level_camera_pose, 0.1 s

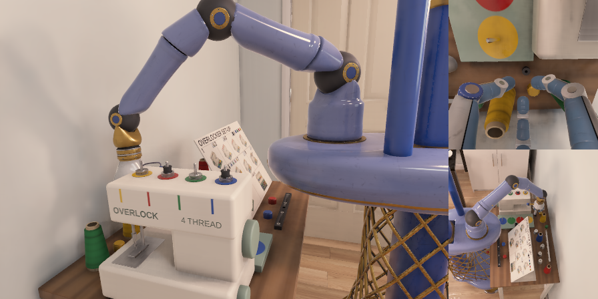R -240 321 666, 4 100 -7, -76 -1 -65, 27, tips 0 -22 146, 19 10 146, -19 11 146. Base. Camera 414, -1 23 97, 100 4 0
R440580417504600493424499435027t500500500i500500500m500500500 B500500500

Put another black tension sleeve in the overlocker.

R440589417503600493424498435027
